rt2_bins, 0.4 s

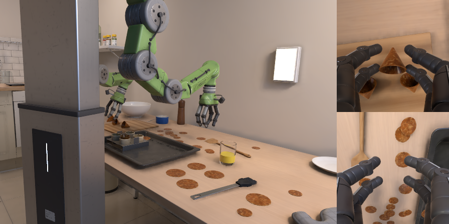R 473 -299 119, 0 1 -100, -93 36 1, 36, tips 19 -26 147, 18 25 147, -18 26 147, -18 -26 147. L 500 321 83, -36 22 -91, 48 88 2, 33, tips 18 25 146, 18 -25 146, -18 -29 147, -18 30 147. Base. Camera -678 -685 372, 87 45 -17, 47 -88 3

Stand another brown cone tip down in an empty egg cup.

0 128 128 128 128 128 128 183 128 128 128 128 128 128 128 128 128 128 128 128 105 47 140 93 56 149 187 128 128 128 128 128 128 128 128 128 128 128 128 128 128 128
